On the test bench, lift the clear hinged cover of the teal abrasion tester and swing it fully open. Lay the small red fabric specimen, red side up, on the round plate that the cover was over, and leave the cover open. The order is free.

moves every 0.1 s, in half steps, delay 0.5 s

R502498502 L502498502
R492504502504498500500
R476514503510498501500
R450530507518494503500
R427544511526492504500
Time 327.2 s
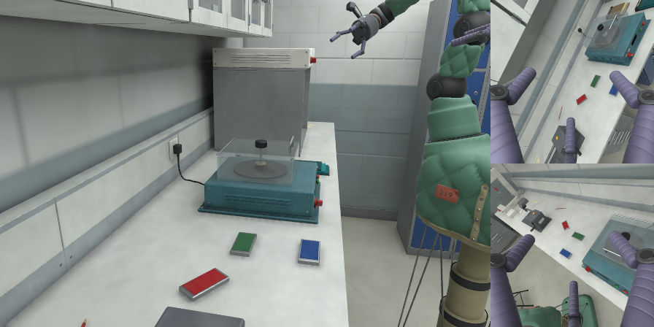C518 R585494581427544448436485576102e663436538 L602487441434535566575531559102e718442438

R407556512532490504500
R393564513538488504500 L502496502
R385568513540488506500
R383572513542488505500
R386574511544488505500
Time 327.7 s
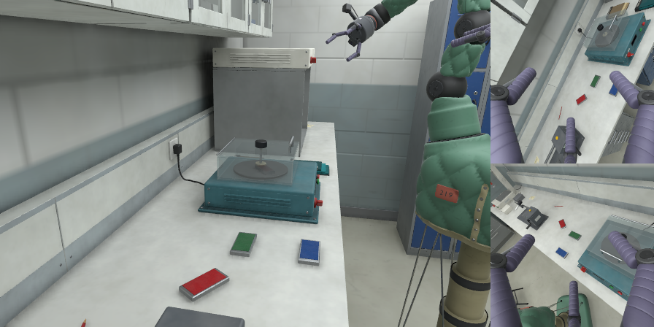C518 R577499582428549450434477571102e665436544 L602487441434535566575531559102e718442438

R392576509546486505500
R404578504547486507500
R416580501547486507500
R432584496547486507500
R445584491547486507500
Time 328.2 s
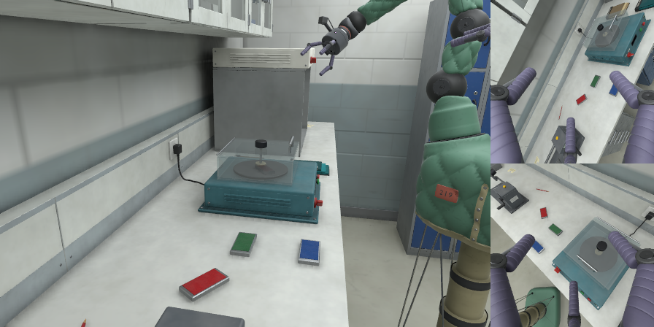C518 R556512584431559457429459557102e661438563 L602487441434536566575531559102e718442438

R461586486547486507500
R475586482547486507500
R491588477547486507500
R506588472547486507500
R520586469546486505500
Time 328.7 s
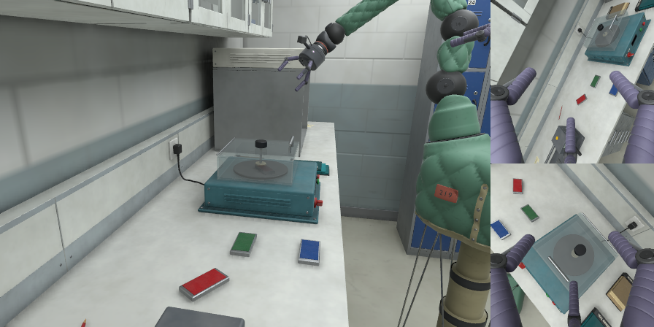C518 R537531583433568472426440531102e648442573 L602487441434536566575531559102e718442439

R532582468542488503500
R540576467538488504500
R548572467536490504500
R554572463534490504500
R556568464530490504500
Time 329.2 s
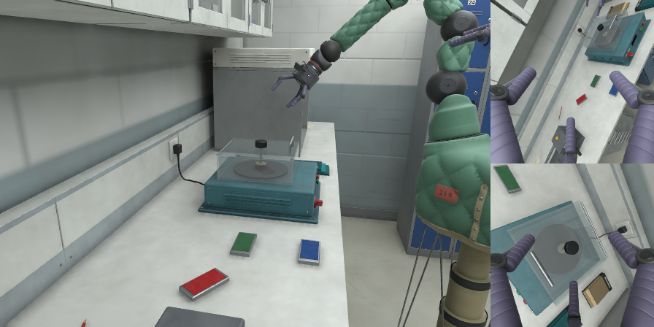C518 R535548579431571486427431505102e643449574 L602487441434536566575531559102e718442439

R548556471524492503500
R537540478518494501500
R529530484514496501500
R527526484512496499500
R527526486510496499500
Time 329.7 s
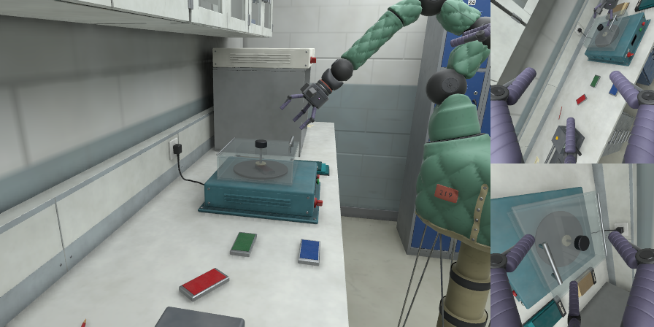C518 R544563572430571500430431482102e653463567 L602487441434536566575531559102e718442439

R529526486510496499500e512512495
R533528484512496501500e508508498
R535530482514494503500e500500502
R527522484512496503500e498500502
R515512491e496498502
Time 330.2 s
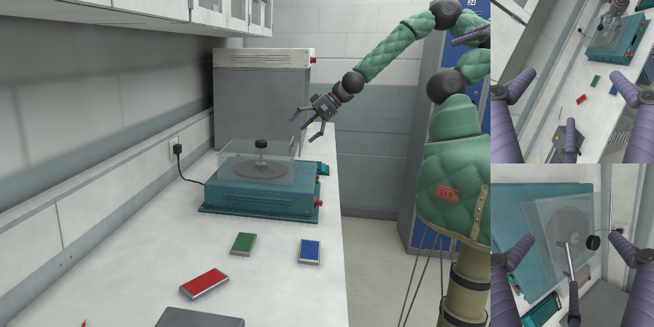C518 R550570568429571505431433471102e661472563 L602487441434536566575531559102e718442438

hold
hold
hold
hold
hold
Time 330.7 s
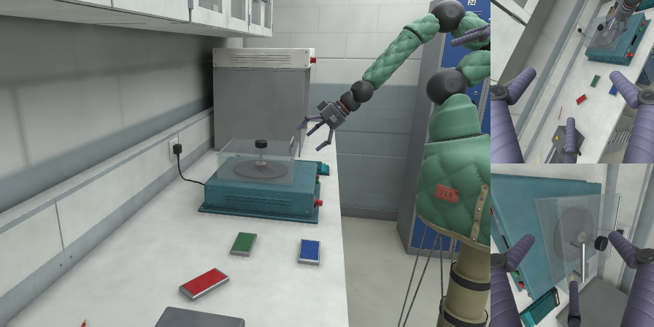C518 R555575565428569509433435464102e662473563 L602487441434535566575531559102e718442438

hold
R504494502
hold
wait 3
R486512503
R468526506
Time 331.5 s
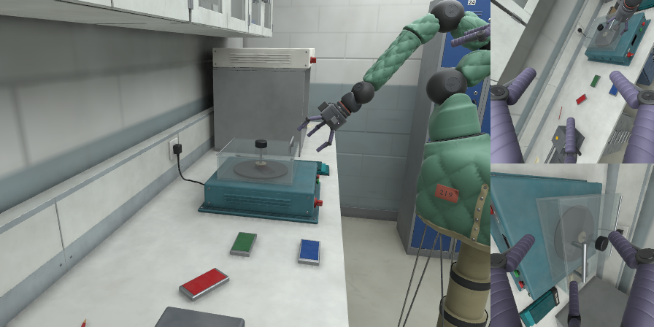C518 R555575565428569509433435464102e662472563 L602487441434536566575531559102e718442438

R446544509500498500500
R434552510
R436552510e403524516
R446544507e415520515
R458526507e435514512
R466508506e451502511
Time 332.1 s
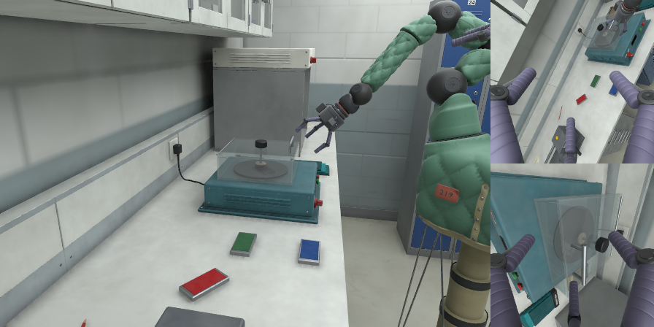C518 R550580566428569509433435464102e656474564 L602487440434535566575531559102e718442438

R474482506e467486510
R480460505e477468511
R476432507504504502500
R467410510506506502500
R455396513504512504500
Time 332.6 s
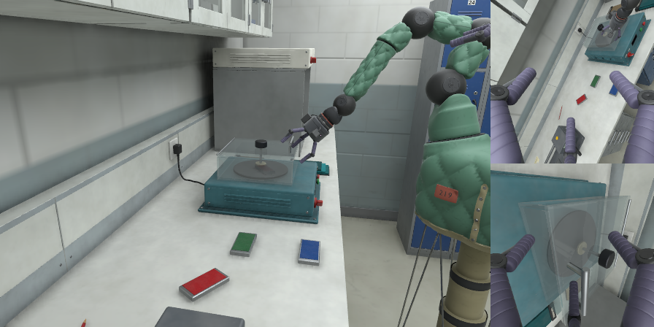C518 R540587567429569508433435463102e640478567 L602487441434536566575531559102e718442439

R445386515498516506500
R437380518489518509500
R433378520483520511500
R433378520483516509500
R431376520487512511500
